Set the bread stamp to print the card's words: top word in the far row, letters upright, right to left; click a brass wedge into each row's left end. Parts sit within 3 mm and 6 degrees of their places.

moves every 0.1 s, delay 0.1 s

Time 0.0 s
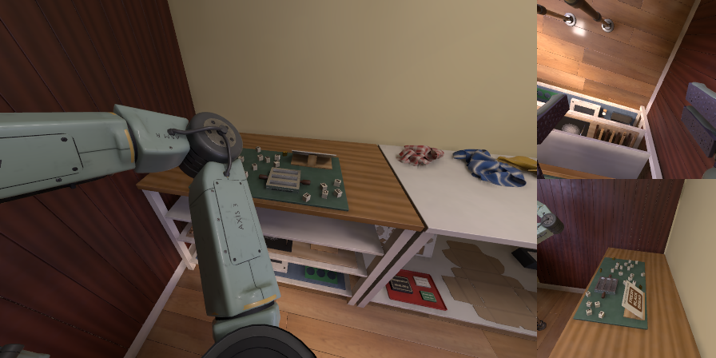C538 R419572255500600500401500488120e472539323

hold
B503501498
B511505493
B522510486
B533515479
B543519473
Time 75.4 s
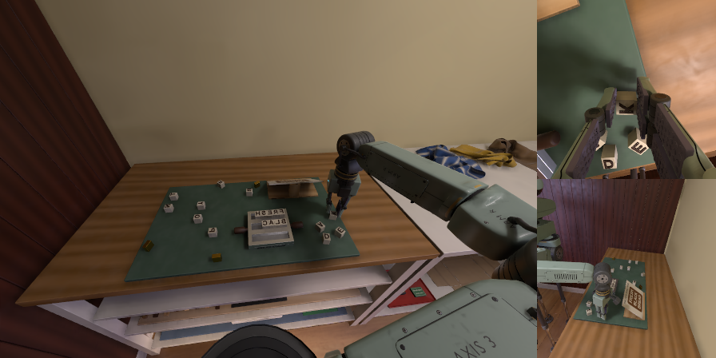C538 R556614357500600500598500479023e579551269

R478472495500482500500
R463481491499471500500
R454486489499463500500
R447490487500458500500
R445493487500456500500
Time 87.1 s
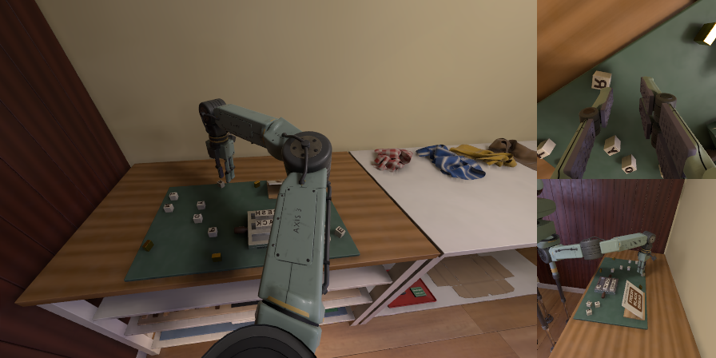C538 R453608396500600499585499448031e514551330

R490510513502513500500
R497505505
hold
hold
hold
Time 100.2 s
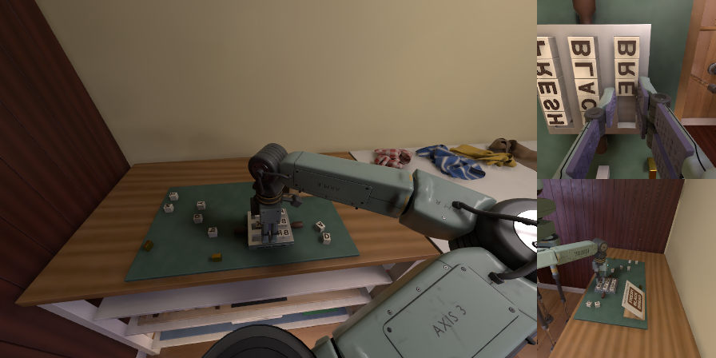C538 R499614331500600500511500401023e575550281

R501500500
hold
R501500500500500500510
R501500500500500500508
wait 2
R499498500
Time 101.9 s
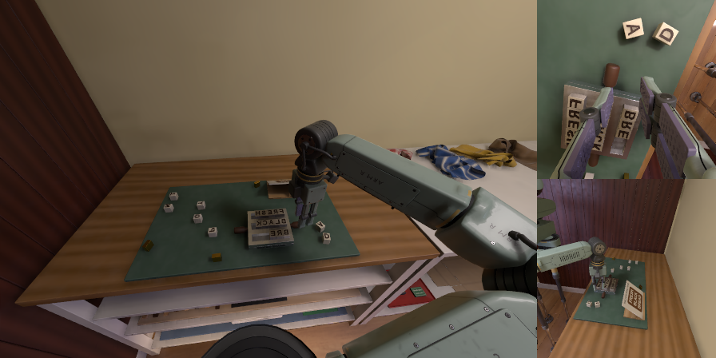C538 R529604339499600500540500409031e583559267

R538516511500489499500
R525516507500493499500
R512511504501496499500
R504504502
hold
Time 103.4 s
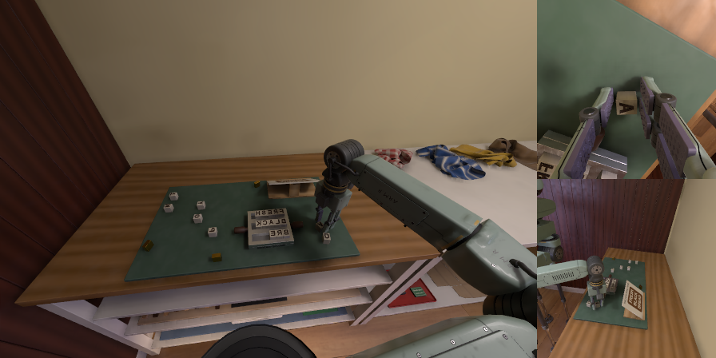C538 R544617344500600500554500416031e585568264

hold
R500500500500500500469
hold
hold
hold
hold
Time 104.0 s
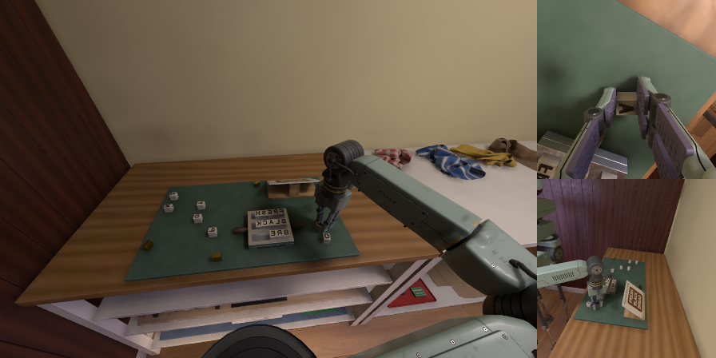C538 R544617344500600500554500416024e585568264

hold
hold
hold
R500491500
R500476500
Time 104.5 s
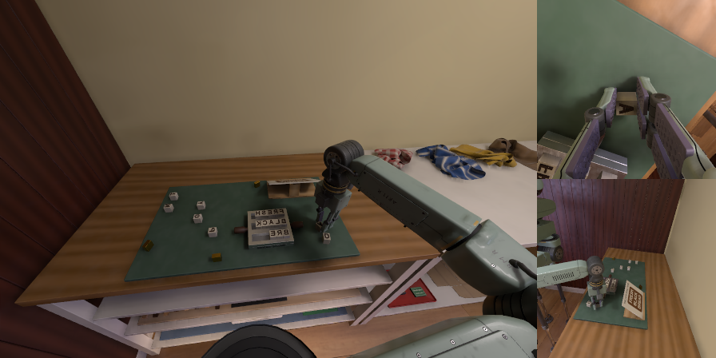C538 R544617344500600500554500416023e585567264

R495470499500493500500e496478501
R487474496500480500500e494476503
R479482495500468500500e496487505
R474488493500460500500
R471491492500456500500e496493509
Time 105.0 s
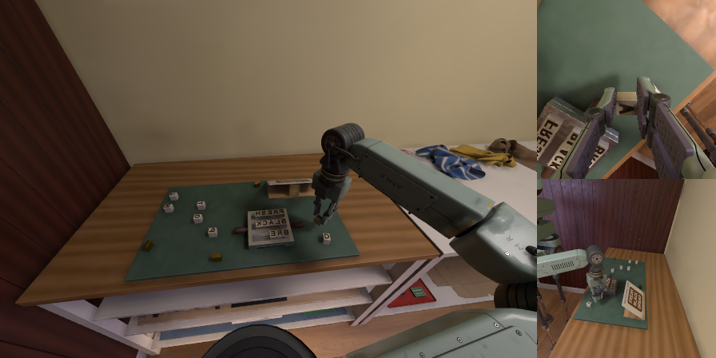C538 R538605342500600501578500438023e583560266

R470494492499455500500e496490508
R470495492499455500500e496497513
R470496492500454501500e497504514
R472497492500455501500e495495511
R471498492500455500500e494494513
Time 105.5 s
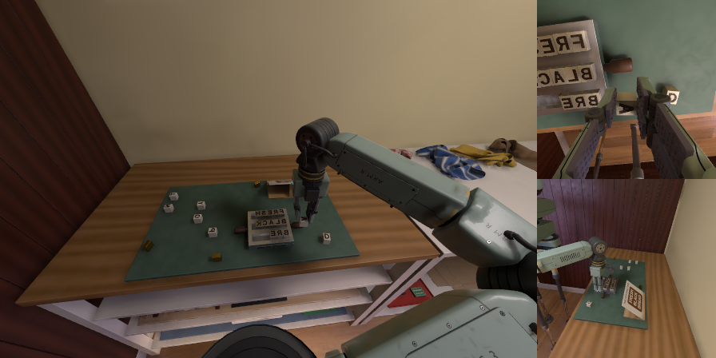C538 R524602338500600500600500507023e581558271

R470499492500454500500
R470500492500454500500
R471501492500454500500e493498517
R470502492499454500500e492494517
R470503492499455500500
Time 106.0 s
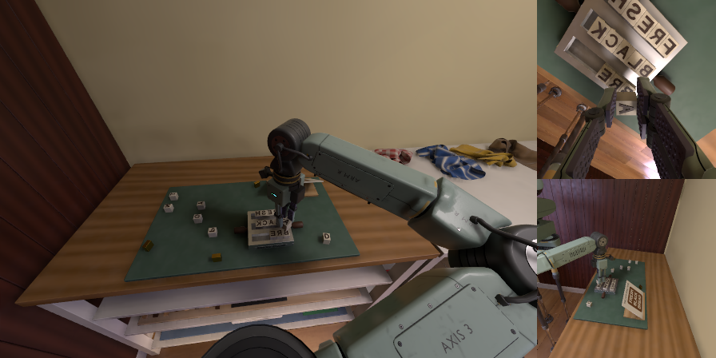C538 R507602334501600501556499583023e577556281

R470505492500454501500
R475508493500460501500e492500516
R481510495500470500500e493494510
R489508497500483500500e496497506
R495505499
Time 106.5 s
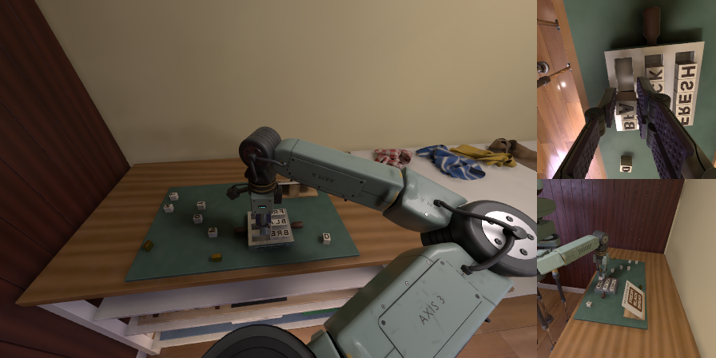C538 R495605330500600500494500600023e574557289

hold
R500500500500500500500
hold
R501504500
R501510500500499500500
R501514500
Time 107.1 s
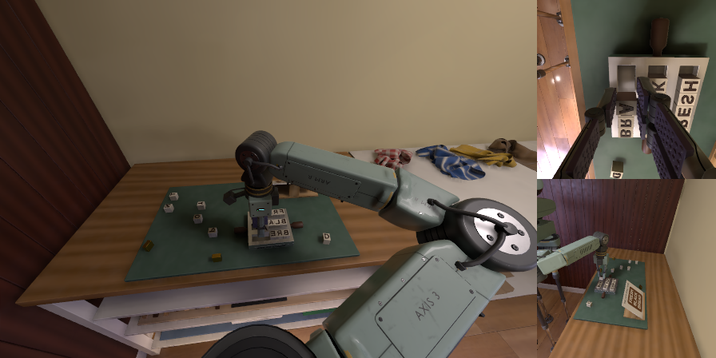C538 R494607330500600500488500599023e574559290

R501514500
R501511500
R501508500
R501506500
R503504500
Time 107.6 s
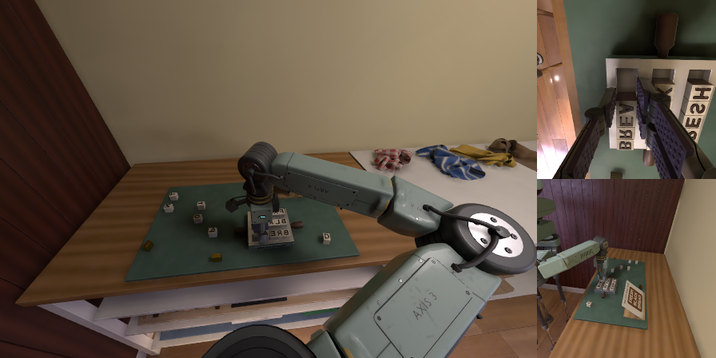C538 R494613330500600500487500599023e574562290

hold
hold
R501500501
hold
hold
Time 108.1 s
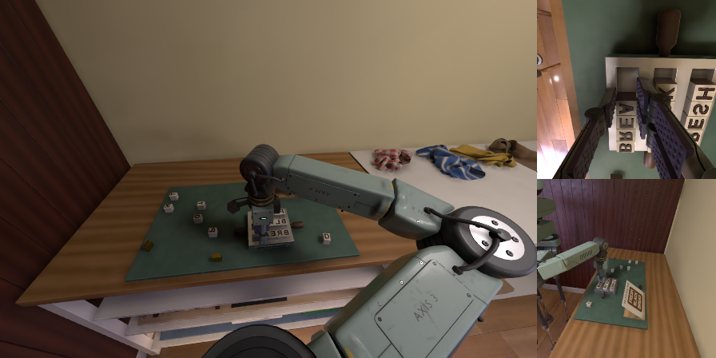C538 R495614330500600500487500599023e575562289

R501500500500500500510
R501500500500500500508
hold
hold
R500494500
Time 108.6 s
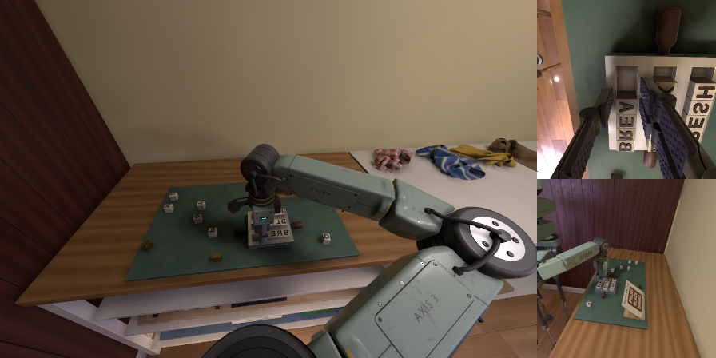C538 R495614330500600500487500599031e575562289

R500482500
R509476500500501500500
R524477500500503500500
R542483501500505500500e515497464
R555490501500506500500e516491451
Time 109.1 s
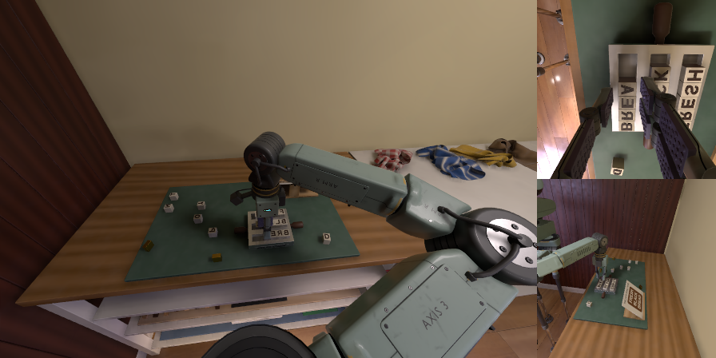C538 R501605330500600500490500599031e578559281

R562497501500506500500e515495448
R562501501500506499500e514507455
R561507501500506499500e509503457
R562511501500507499500e505497458
R555514500500506499500e504502467
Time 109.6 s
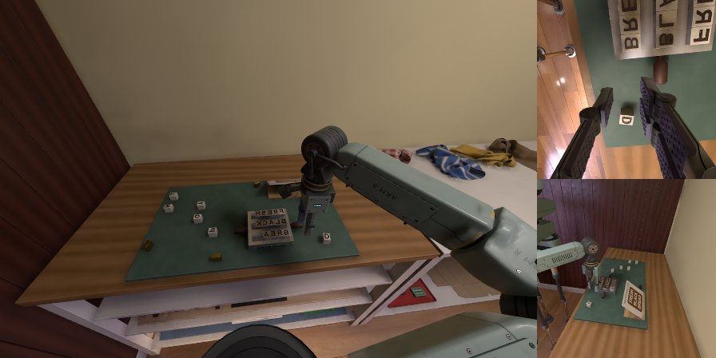C538 R533605331500600500501500600031e584558255

R539516500500504500500e503509482
R522514501500502500500
R509507501500501499500
hold
hold
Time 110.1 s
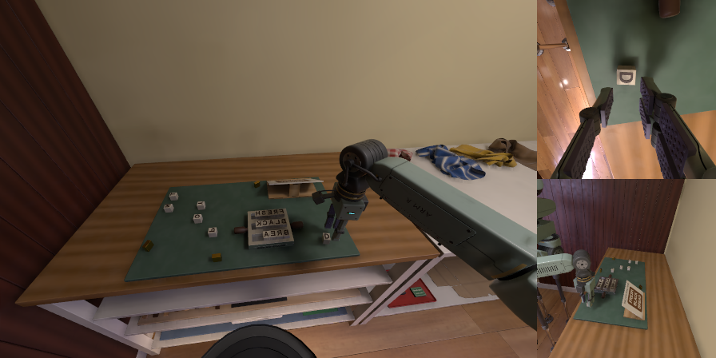C538 R548611331500600500507500600031e585561250

hold
R498505500
R497510500
R498515500
R499517500
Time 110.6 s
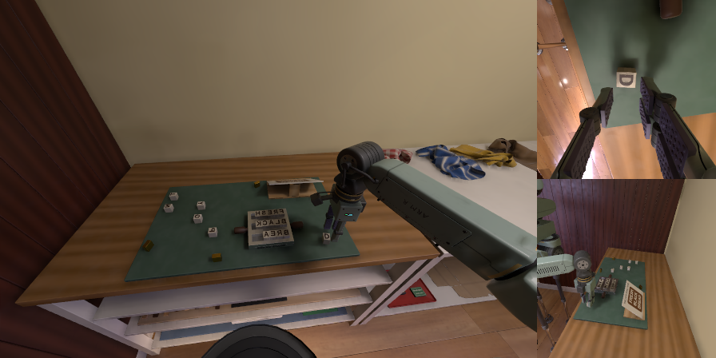C538 R547613331500600500507500600031e586563250

R500512499
hold
R500500500
hold
R500500500500501500469
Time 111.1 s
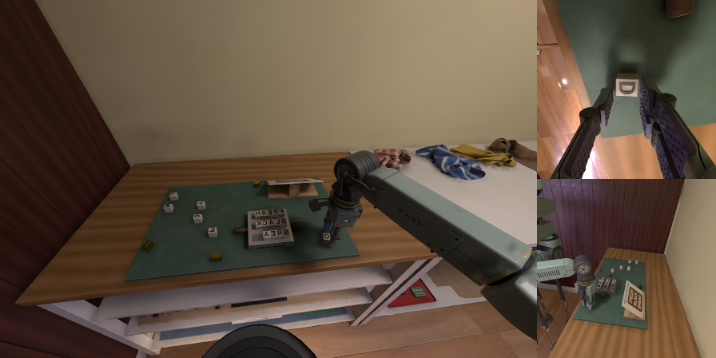C538 R547617331500600500507500600031e586565250

R500500500
R500500500500500500500
hold
hold
hold
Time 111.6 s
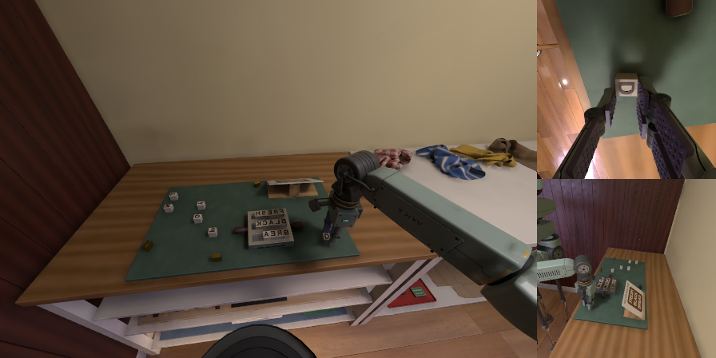C538 R547617331500600500507500600023e586564250

R500497500
R500485500
R499472500500502500500
R491471500500513500500
R482479500500526500500
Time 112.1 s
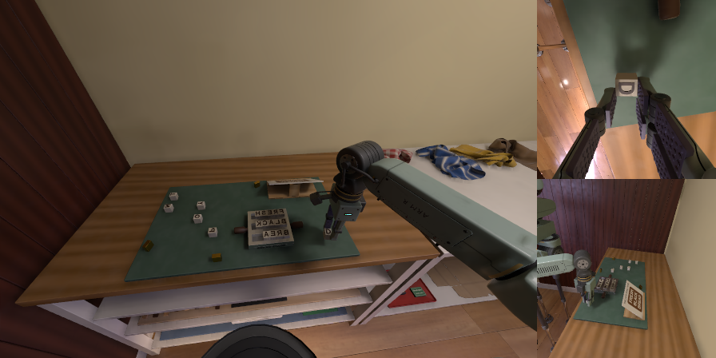C538 R546609331500600500514500599023e585559251

R475486500500536500500
R471490499500542500500
R470493499500543501500e492479510
R469494499500545501500e494487513
R470496499500544501500e497499518
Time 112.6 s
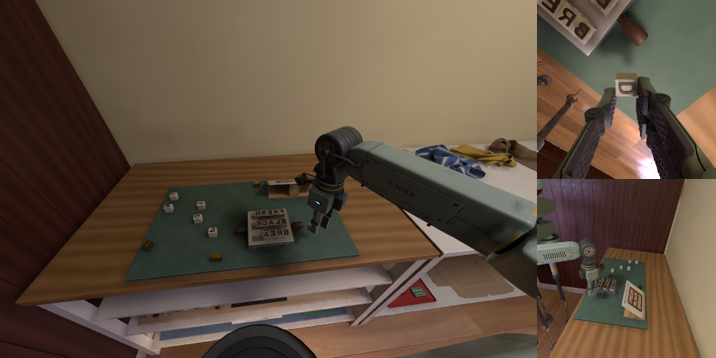C538 R531603331500600500577500564023e581548256

R470496499500545501500e497500519
R470497499500545500500e497500521
R470498499500544500500e496500522
R470499500500544501500e494498521
R469499500500546501500e494499523
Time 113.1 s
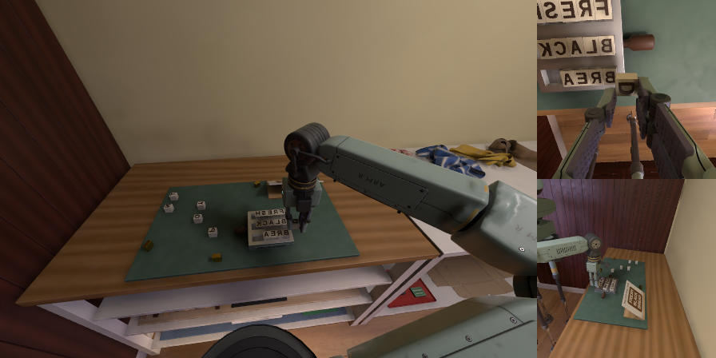C538 R515602330500600500599500490023e579547267

R470499499500546500500e493498523
R471500499500544500500e493502525
R470502499500544500500e493504526
R470503500500545501500e490503527
R470505500500545501500e488498525
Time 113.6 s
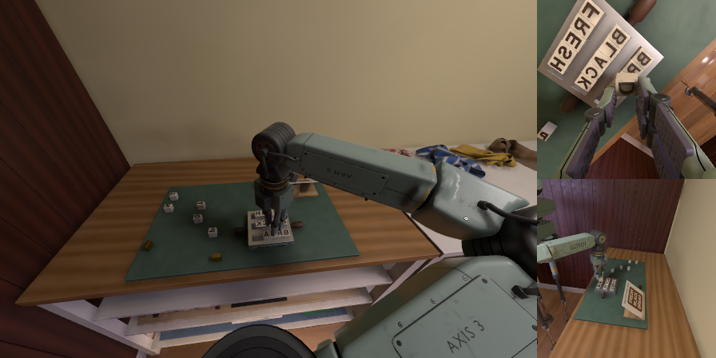C538 R499602330500600500561500421023e574547280

R471506499500544500500e488502527
R477508499500535500500e490502521
R484510500500523501500e493498511
R492507500500512501500e496497504
hold
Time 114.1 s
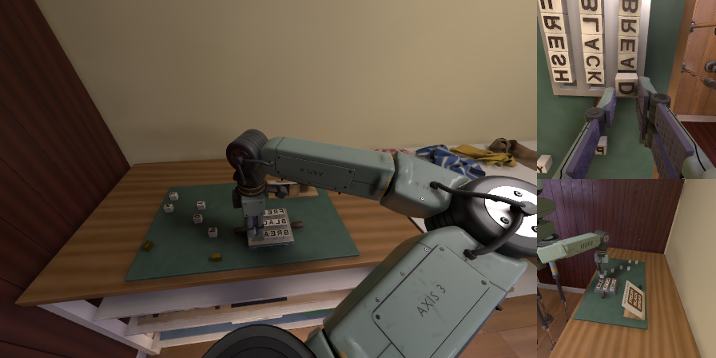C538 R489606329500600500512500401023e569547289

R500500500500501500500
hold
hold
R500506500
R500512500
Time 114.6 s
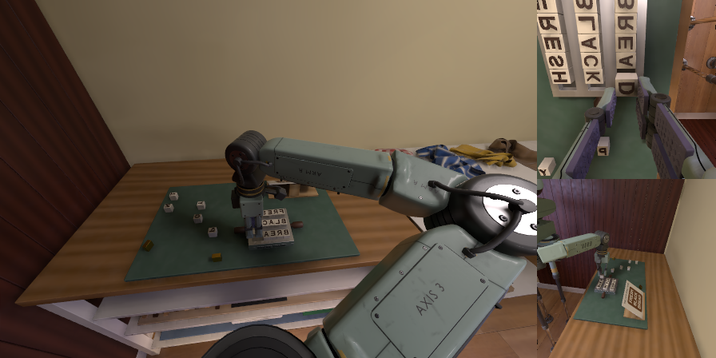C538 R489607329500600500511500401023e569547289

R500515500
R501513500
R501510500
R501508500
R502504500
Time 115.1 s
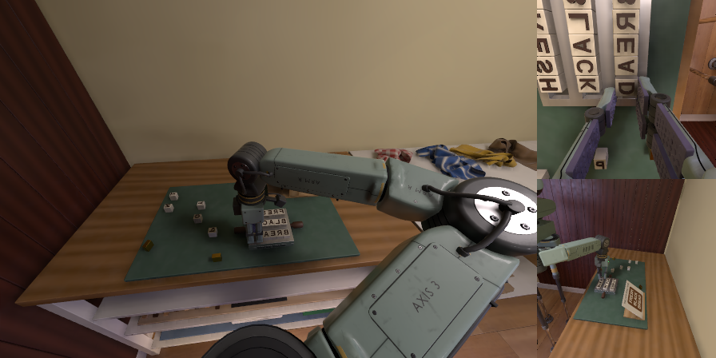C538 R489613329500600500511500401023e570549290

R503501500
hold
R501500500
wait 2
R501500500500500500510
R501500500500500500508
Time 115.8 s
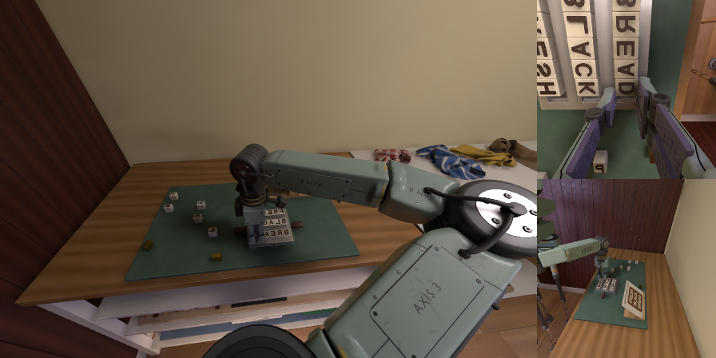C538 R490614330500600500511500401024e571549289

hold
hold
R499494500
R499483500
R496476498500493500500
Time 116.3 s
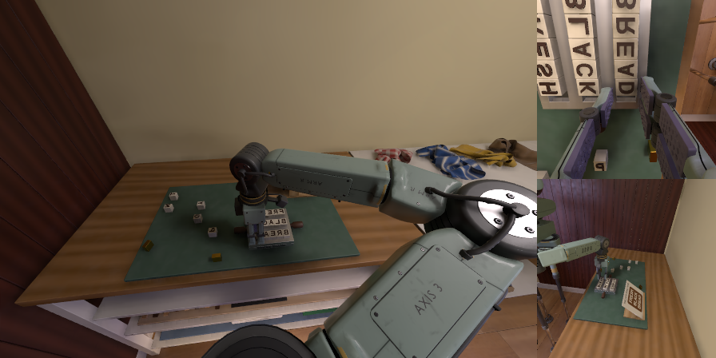C538 R490611329500600500511500401031e570548289

R490478494500482500500
R483485489500472500500e493505515
R478491486500464500500e491510521
R475496485500460500500e489512525
R475499484500459500500e486512526
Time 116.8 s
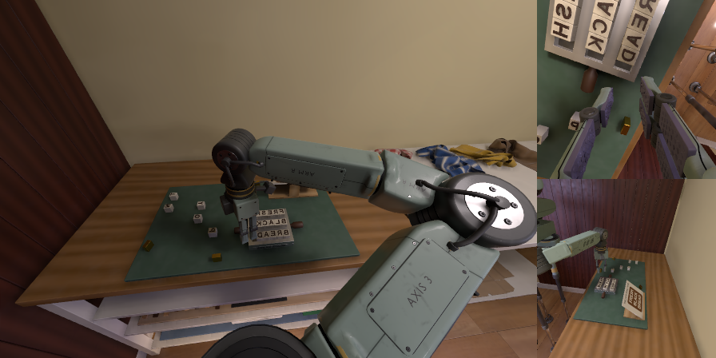C538 R481603324500600500559500419031e566550296

R476502485500460500500e485512525
R476504485500459500500e483513526
R475507485500459500500e481516528
R475510484500459500500
R478513486500464500500
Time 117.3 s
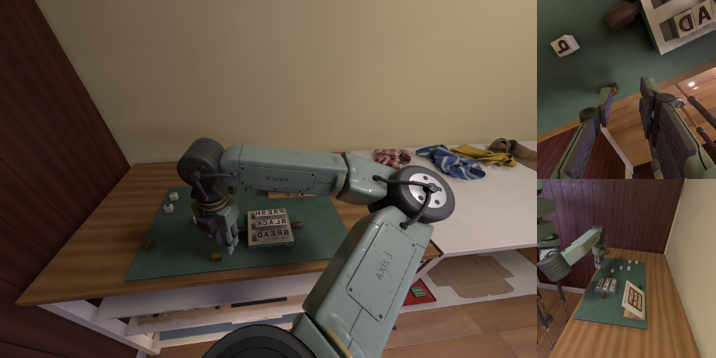C538 R468606316500600501598500481031e557558310

R484515490499474500500
R490513493499483500500
hold
hold
hold
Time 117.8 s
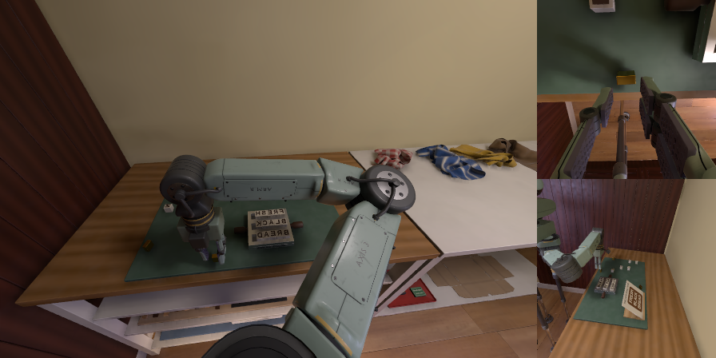C538 R463611313501600500600500508031e552561316

R499506501500501501500
R499511502500502500500
R500514501500502500500
R500513500
R500508500
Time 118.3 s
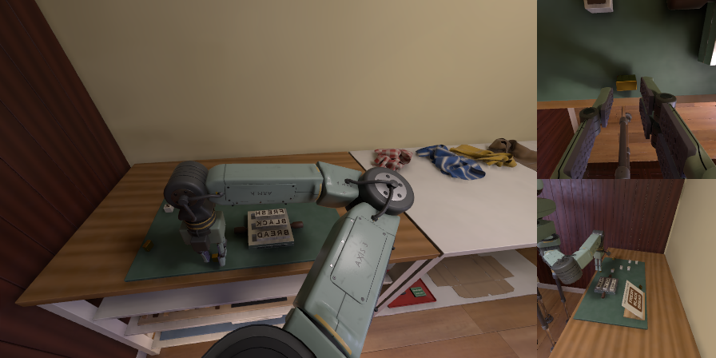C538 R463616313500600500600500506031e553563316

R500503500
hold
hold
R500500500500500500469
hold
hold
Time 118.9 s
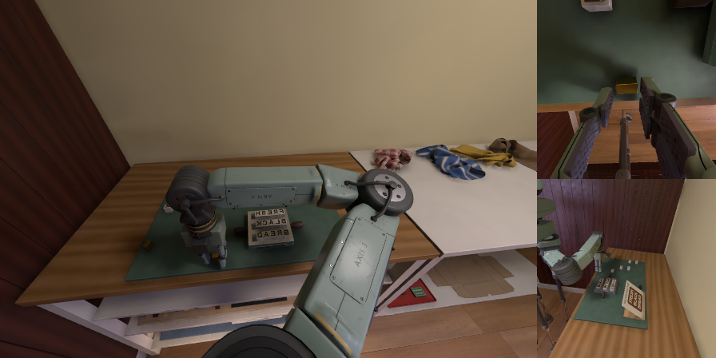C538 R463617313500600500600500506030e553564316

hold
hold
hold
hold
hold
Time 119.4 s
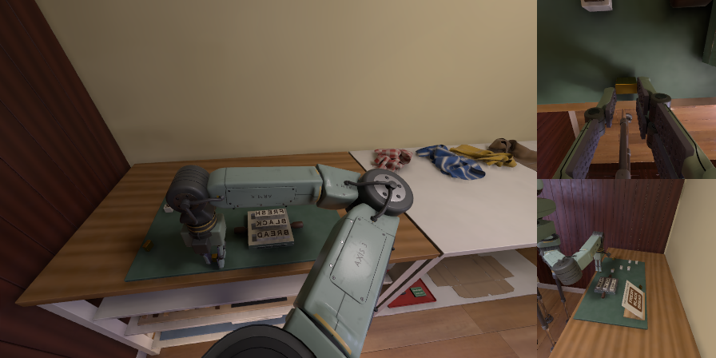C538 R463617313500600500600500506023e553564316

R500497500
R500484500
R501471502500502500500
R505469510500512500500
R511475519500523500500e509486488
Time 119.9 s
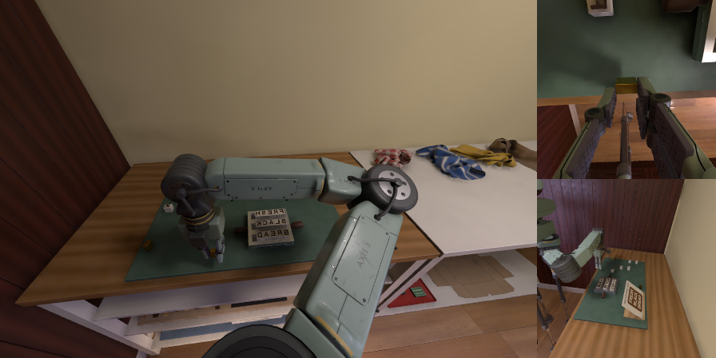C538 R464607315500600500600500499023e553559314

R516483528500533500500e511487485
R517488532500539500500e511486484
R518492534500541500500e510485484
R519495535501542500500e508485485
R519498534501542499500e506486487
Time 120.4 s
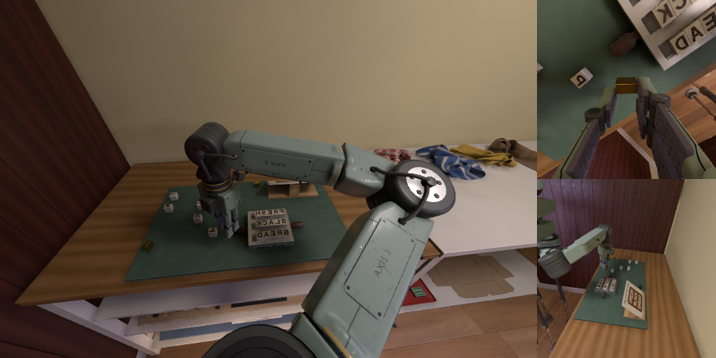C538 R472601331499600500577500436023e559552306

R520499534500542499500e504487489
R519502534500541500500e502490492
R518506533501540500500
R514510526501532500500
R510512518501522500500
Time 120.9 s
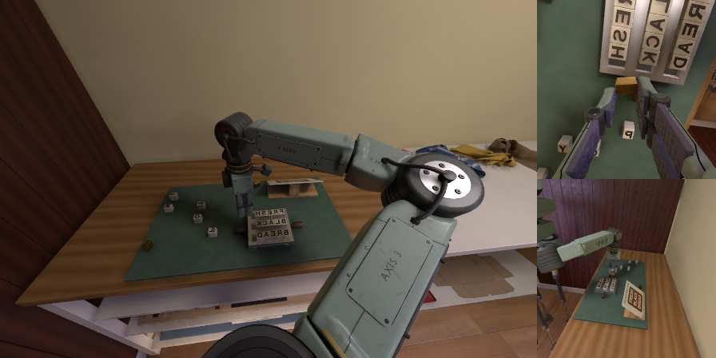C538 R481603347500600500521500402023e560547303

R505508509501511500500
R502503503
hold
hold
R499505499
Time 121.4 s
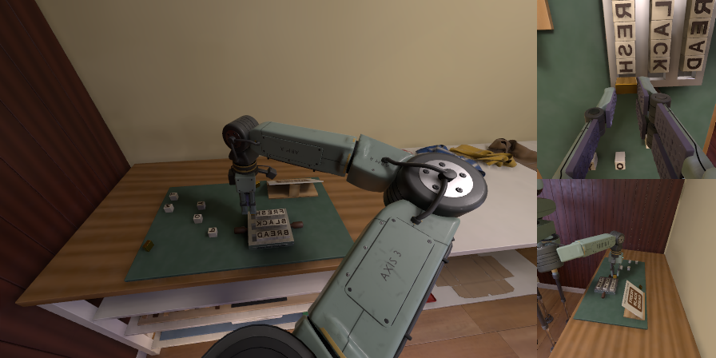C538 R483605350500600500507501400023e560547302

R499509499
R500510500
R502507501
R502506500
R500506500
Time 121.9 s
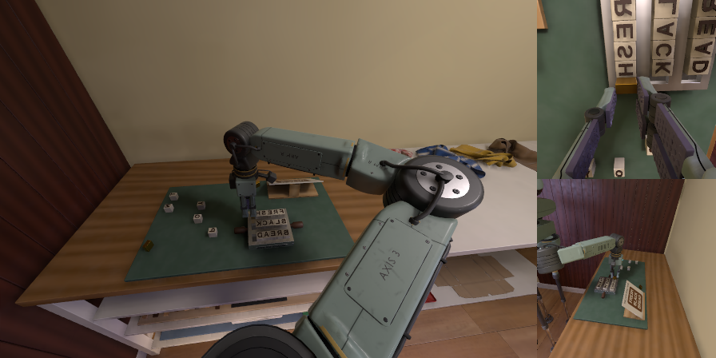C538 R483610350500600500507500400023e561548302

R499506500
R499506500
R500505500
R500504500
R500503500
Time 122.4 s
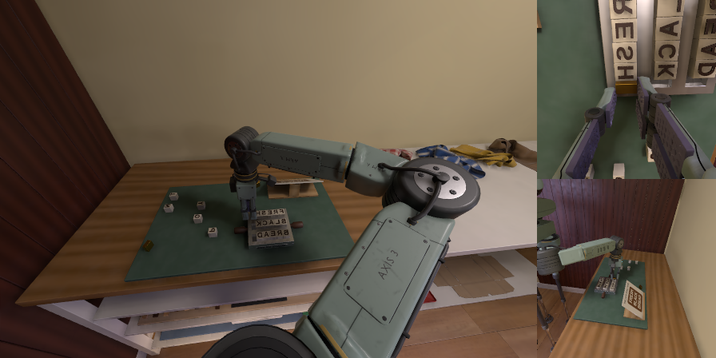C538 R483612350500600500507500400023e561550303

hold
hold
R500500500500500500510
R500500500500500500505
hold
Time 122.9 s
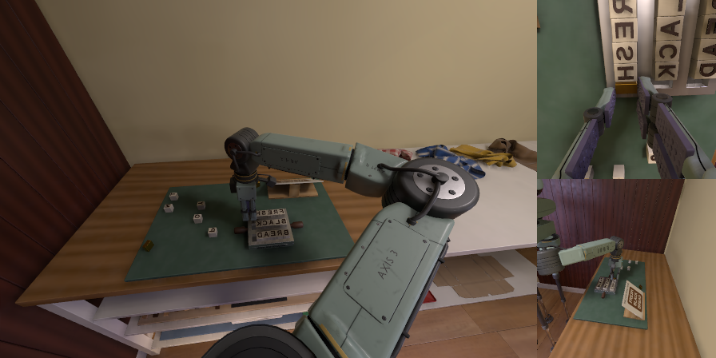C538 R483613350500600500507500400028e561550303

hold
R500498500
R500488500
R500479501500498500500
R500477509500487500500
R501482519500475499500e493506511
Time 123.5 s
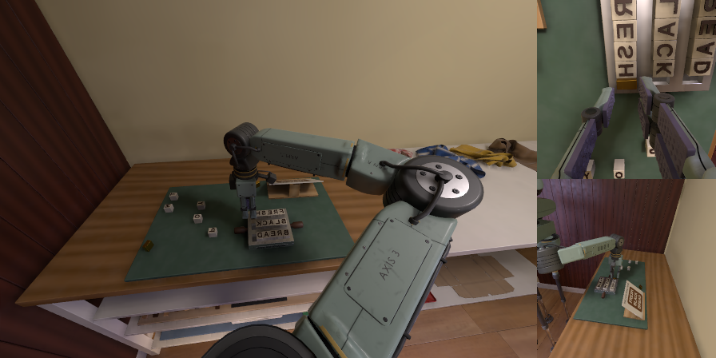C538 R483608350500600501508501400028e560548302

R501490526500466499500
R501495530500460500500
R501497532500457500500
R501499532500457500500
R501500531500457500500
